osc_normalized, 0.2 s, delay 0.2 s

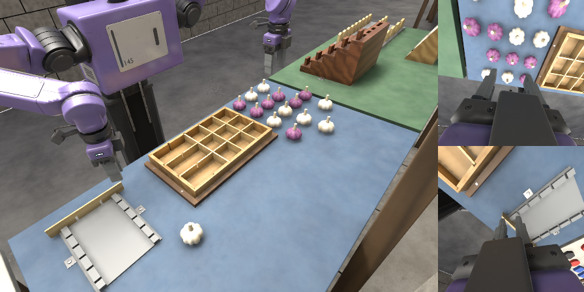R 403 -305 101, 1 1 -100, 87 -49 1, 22. L 442 328 172, 0 0 -100, 2 -100 0, 60. Base. Camera 933 -426 582, -55 51 -66, 71 70 -5

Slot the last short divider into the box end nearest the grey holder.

[-0.039, -0.224, -0.013, -0.005, -0.003, 0.223, 0.54, 0.000, 0.000, 0.000, 0.000, 0.000, 0.000, -0.28, 0.000, 0.000, 0.000]
